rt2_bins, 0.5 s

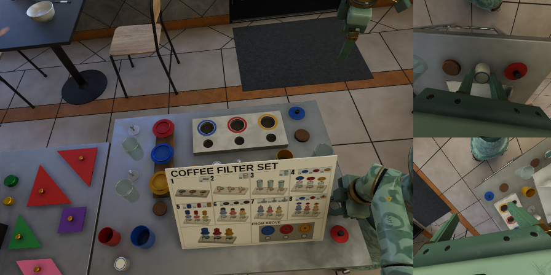R 441 -183 322, 0 0 -100, 0 100 0, 110. L 353 193 32, 19 3 -98, -18 98 0, 34. Base. Camera 588 501 838, 23 -47 -85, -95 -30 -9

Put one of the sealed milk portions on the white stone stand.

0 128 128 128 128 128 128 0 128 122 146 128 128 128 191 128 128 128
